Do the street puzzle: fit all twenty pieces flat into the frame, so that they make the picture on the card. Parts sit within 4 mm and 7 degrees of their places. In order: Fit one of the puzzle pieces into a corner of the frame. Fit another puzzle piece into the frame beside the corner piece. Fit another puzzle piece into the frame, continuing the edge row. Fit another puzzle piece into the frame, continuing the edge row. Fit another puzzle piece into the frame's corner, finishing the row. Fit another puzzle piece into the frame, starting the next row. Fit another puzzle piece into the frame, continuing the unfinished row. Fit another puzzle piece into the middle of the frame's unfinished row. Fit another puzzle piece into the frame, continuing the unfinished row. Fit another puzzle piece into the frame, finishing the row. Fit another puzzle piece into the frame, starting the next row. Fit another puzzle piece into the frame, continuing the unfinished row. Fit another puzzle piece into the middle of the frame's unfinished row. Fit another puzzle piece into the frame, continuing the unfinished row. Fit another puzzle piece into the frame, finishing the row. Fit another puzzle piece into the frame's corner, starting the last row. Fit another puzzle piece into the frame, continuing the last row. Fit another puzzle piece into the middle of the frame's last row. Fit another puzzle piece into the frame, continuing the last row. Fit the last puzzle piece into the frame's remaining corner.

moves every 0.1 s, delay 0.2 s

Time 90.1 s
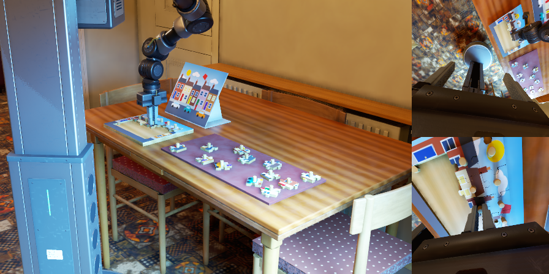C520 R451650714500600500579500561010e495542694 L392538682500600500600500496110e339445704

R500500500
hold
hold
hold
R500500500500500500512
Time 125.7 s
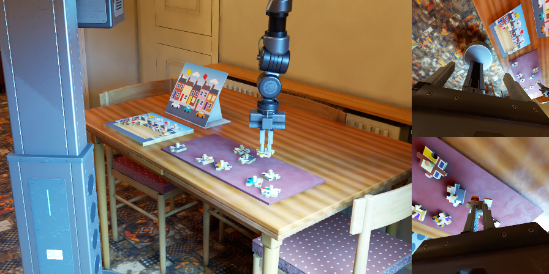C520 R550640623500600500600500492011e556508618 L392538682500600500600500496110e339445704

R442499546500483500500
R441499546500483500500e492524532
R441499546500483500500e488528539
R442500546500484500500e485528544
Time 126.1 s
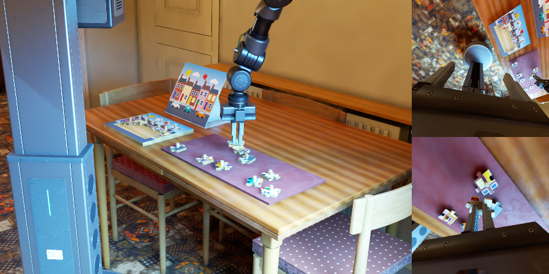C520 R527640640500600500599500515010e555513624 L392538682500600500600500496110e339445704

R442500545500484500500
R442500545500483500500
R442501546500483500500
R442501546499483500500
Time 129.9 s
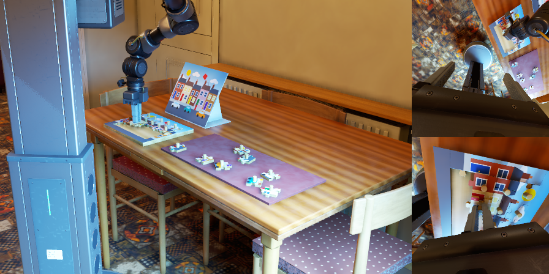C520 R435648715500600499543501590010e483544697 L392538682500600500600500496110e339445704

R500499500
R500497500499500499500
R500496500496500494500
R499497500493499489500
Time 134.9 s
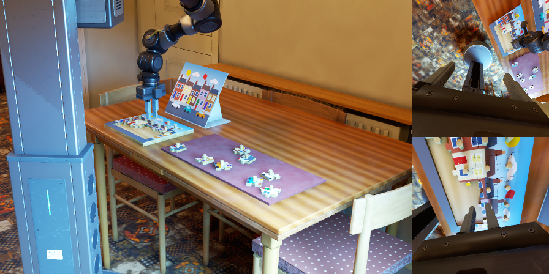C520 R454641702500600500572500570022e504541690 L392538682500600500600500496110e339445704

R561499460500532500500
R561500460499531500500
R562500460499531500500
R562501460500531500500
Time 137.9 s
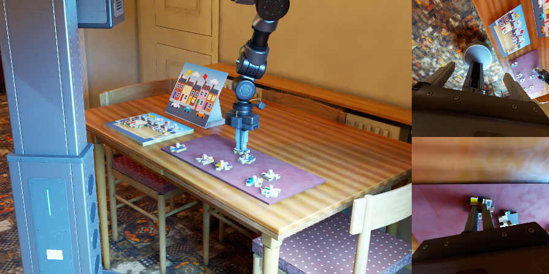C520 R535650649500600500579500439010e552523630 L392538682500600500600500496110e339445704

R491480504500496500500
R482485510500491500500
R472490517500485500500
R459494525499478500500
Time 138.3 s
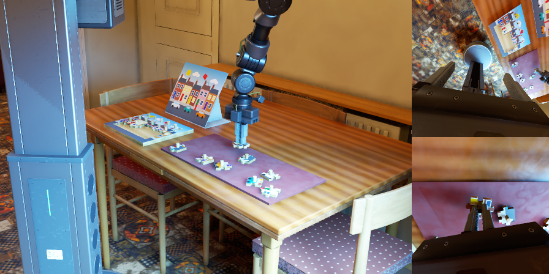C520 R534644650500600500580500440010e553518628 L392538682500600500600500496110e339445704

R449495532499473500500e489519532
R441496536500469500500e484523540
R437497538500466500500e478526547
R435498538500465500500
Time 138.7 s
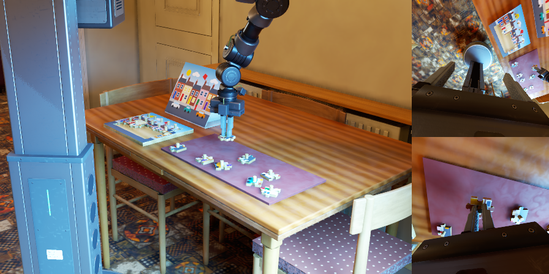C520 R520641659500600500593500464010e551522635 L393538682500600500600500496110e339445704

R435499540500465500500
R436499540500465500500
R435500540500465500500
R435501539500465500500
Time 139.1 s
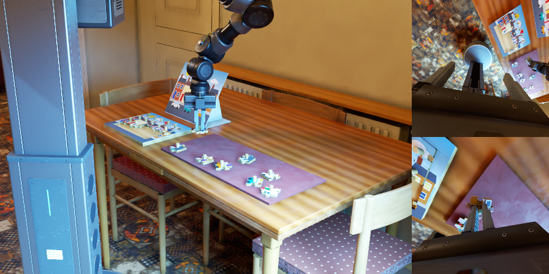C520 R495640674500600500600500509010e542532654 L392538682500600500600500496110e339445704

R434502539500465500500e443514556
R436502538500466499500
R439502537500467499500
R445502532500471500500
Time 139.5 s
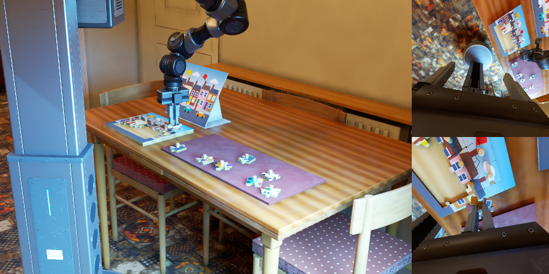C520 R470640689499600500584501554010e523540675 L392538682500600500600500496110e339445704

R454502527500475500500
R466503520500481500500
R478504513501488500500
R488506508501494501500
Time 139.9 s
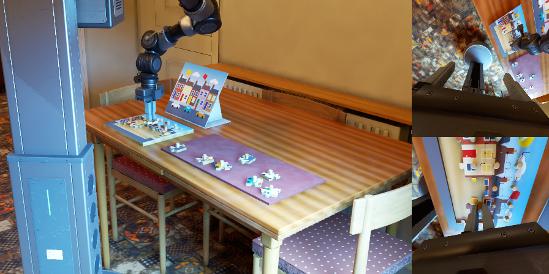C520 R449641702500600500556500583010e501542691 L392538682500600500600500496110e339445704

R495510503
R500511500500499500500
R501511499
R500507500
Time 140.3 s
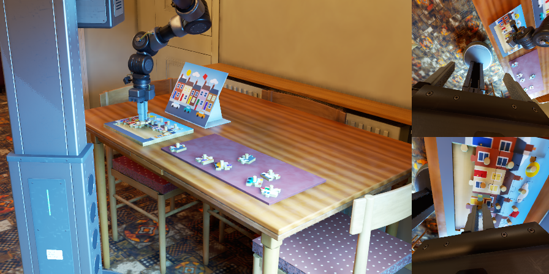C520 R442644706500600500546500589010e494543693 L392538682500600500600500496110e339445704

hold
hold
hold
hold
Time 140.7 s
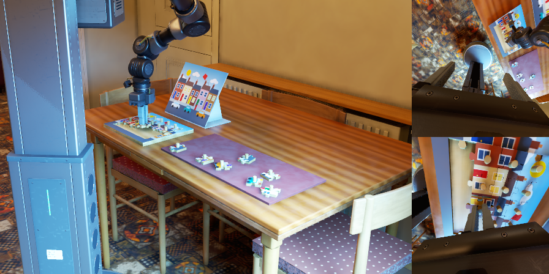C520 R443647706500600500546500589010e493545693 L392538682500600500600500496110e339445704

R500502500
R499505500
R499507500
R500506500
R501505500
R500504499
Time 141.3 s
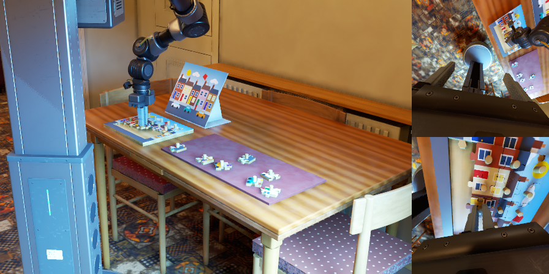C520 R442649706500600500546500589010e492546692 L392538682500600500600500496110e339445704

hold
R500501500
hold
hold
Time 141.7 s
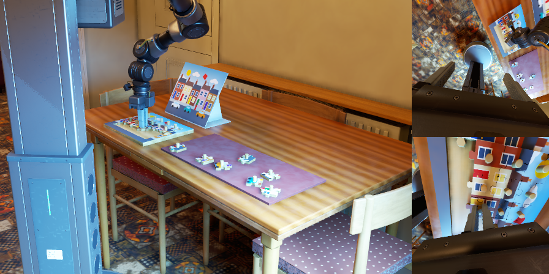C520 R442650706500600500546500589010e492547692 L392538682500600500600500496110e339445704

R500501500500500500512
hold
hold
hold
R500497500
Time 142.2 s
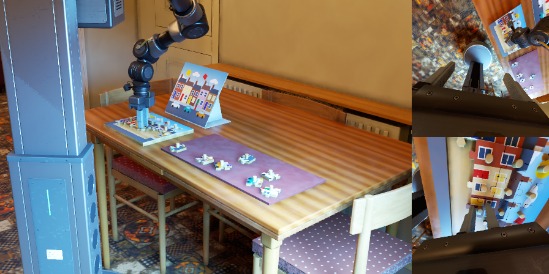C520 R442650706500600500546500589022e492547692 L392538682500600500600500496110e339445704

R500489500
R502482500
R506480496500501500500
R512483491500503500500
R522488483500505500500
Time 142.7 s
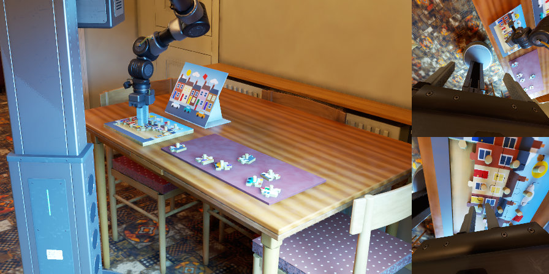C520 R443647706500600500546500589022e493545693 L392538682500600500600500496110e339445704

R533492476500508500500
R545496467499510500500
R553498461500513500500
R557499456500514500500
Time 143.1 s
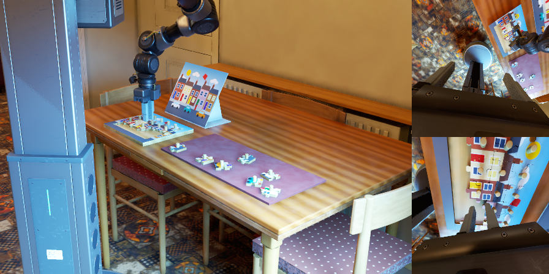C520 R450641701500600500551499586022e503542690 L392538682500600500600500496110e339445704

R558498454500514500500
R558498453499514500500
R556498452500514500500
R554498451500514500500e546479446
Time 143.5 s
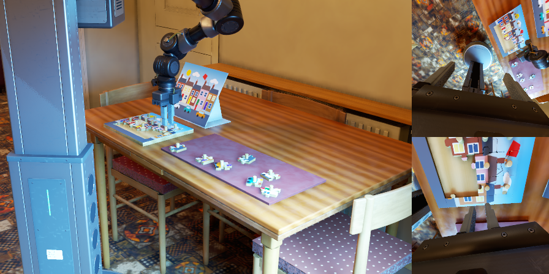C520 R471641685500600500566500575022e524540675 L392538682500600500600500496110e339445704

R553499450500514500500e542475445
R552499449500514501500
R549499447500514501500
R548499445500514500500
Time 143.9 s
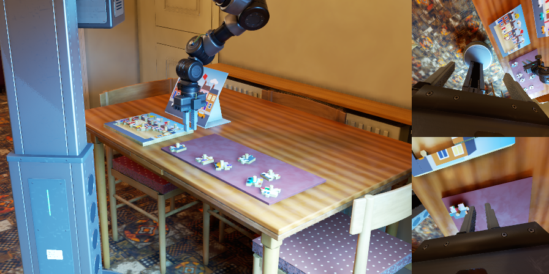C520 R493640665500600500579500561022e542532654 L392538682500600500600500496110e339445704

R546500443500515500500
R544500442500515500500
R542500441500514500500
R541500439500514500500
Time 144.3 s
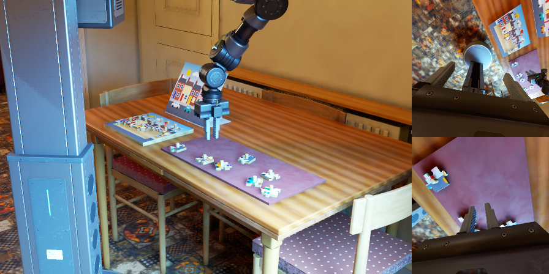C520 R511640644500600500589500545022e552521633 L392538682500600500600500496110e339445704

R539501438501514500500
R538501436501514500500
R536501435500514500500
R534501435500514500500
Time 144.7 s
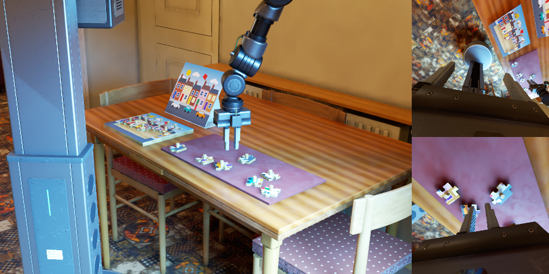C520 R527640621500600500596500527022e555513620 L392538682500600500600500496110e339445704

R532502435500514500500
R530502435500514500500
R528502439500513500500
R523502448501511500500
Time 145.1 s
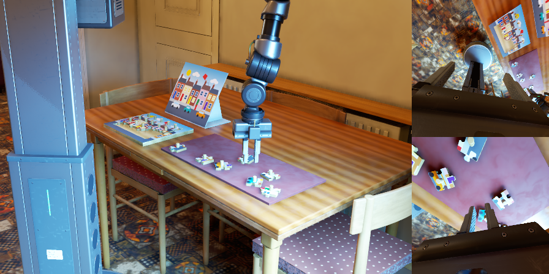C520 R540641595500600500600500509022e555513614 L392538682500600500600500496110e339445704

R518502459501509499500
R513503471500506499500
R508505482500504499500
R503513492
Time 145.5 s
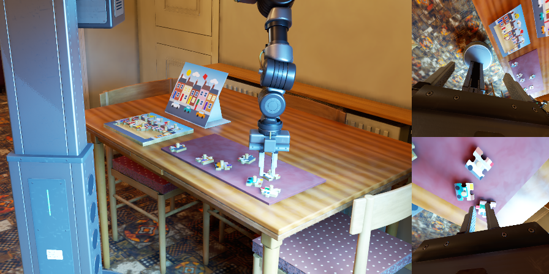C520 R550642574499600500600501493022e553521609 L392538682500600500600500496110e339445704

R501518498
R500520500
R500515500
R499509500
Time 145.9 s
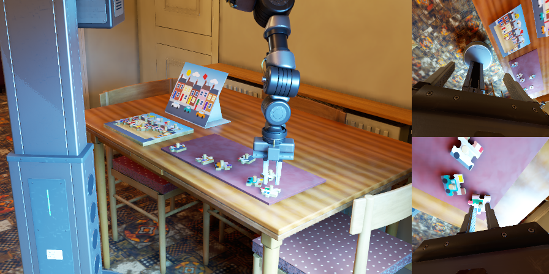C520 R552646570500600501599500489022e551527607 L392538682500600500600500496110e339445704

hold
hold
R500499501500500500478
hold
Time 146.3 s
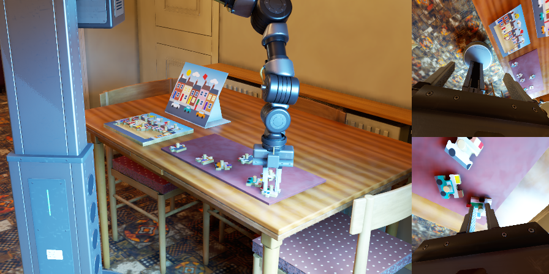C520 R552650570500600500599500489022e549530606 L392538682500600500600500496110e339445704

hold
hold
hold
R500494499
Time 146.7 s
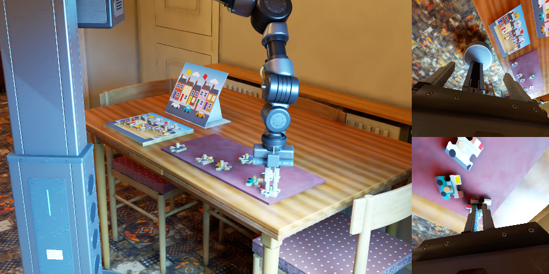C520 R552650570500600500599500489010e549530606 L392538682500600500600500496110e339445704

R500485500
R497479502499499500500
R491480506500498500500
R481485513500496500500
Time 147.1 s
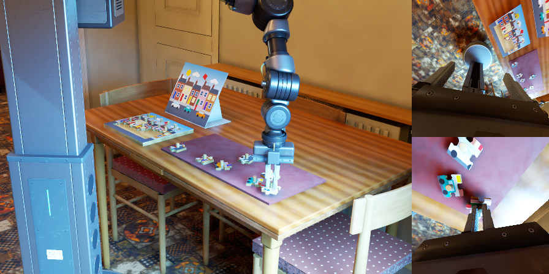C520 R552647570500600500599500489010e550528606 L392538682500600500600500496110e339445704

R472490520500493500500
R460495529500490501500
R450497536500488501500
R444498541500487500500
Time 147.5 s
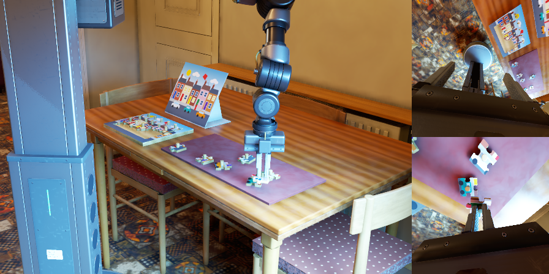C520 R544641576501600500600499496010e553521609 L392538682500600500600500496110e339445704

R440498545500486500500
R440498547500485501500
R441498549500485501500
R443498550500485500500
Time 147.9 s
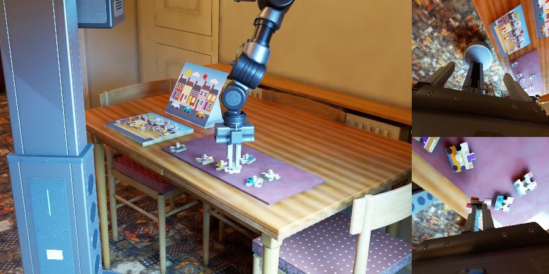C520 R522640592501600500599499514010e554519613 L392538682500600500600500496110e339445704

R445499551500485500500
R447499553500485500500
R449500555500485501500
R451500556500485501500
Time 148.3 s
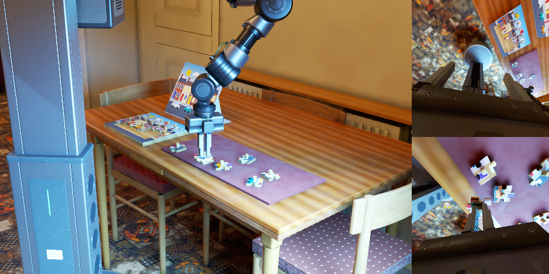C520 R501640611500600500594500534010e552526618 L392538682500600500600500496110e339445704

R453501559499485500500
R457501560499486499500e466533571
R460501563500486499500e458528578
R463501563499485499500
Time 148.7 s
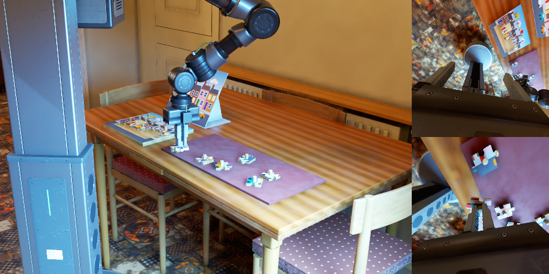C520 R482640633499600500585501553010e545538634 L392537682500600500600500496110e339445704

R464502564499485499500
R465502566499485499500
R466503567499486499500
R468503567500486500500
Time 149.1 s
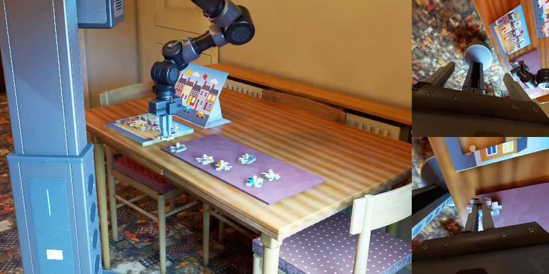C520 R468640659499600500573500569010e529546662 L392538682500600500600500496110e339445704

R470503566500486500500
R474502558500487500500
R478501550500490500500
R485502535500493500500
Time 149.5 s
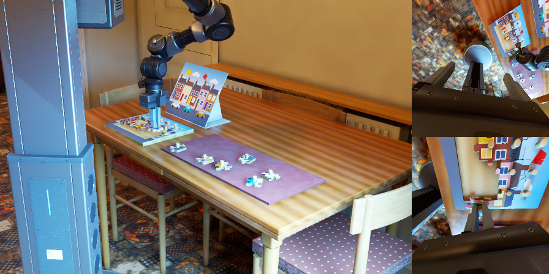C520 R456641684500600500558500581010e514546679 L392538682500600500600500496110e339445704

R490503523501495500500
R495506512
R498510504
R500511500
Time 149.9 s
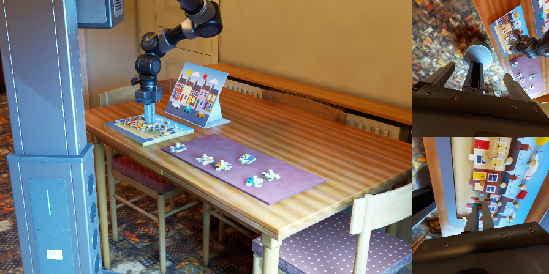C520 R450642697500600500550500586010e504545687 L392538682500600500600500496110e339445704

R500510499
R500506500
hold
R500501500
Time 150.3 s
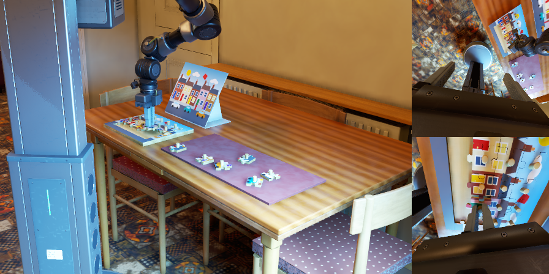C520 R450646698500600500550500587010e503546687 L392538682500600500600500496110e339445704

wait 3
R500502500500499500500
R500505500
R500506500
R500506500
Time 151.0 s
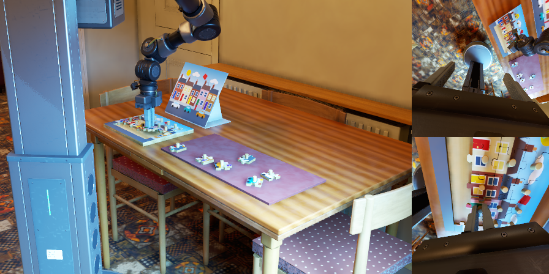C520 R450647698500600500550500587010e502547686 L392538682500600500600500496110e339445704

R500505500
R500505500
hold
hold
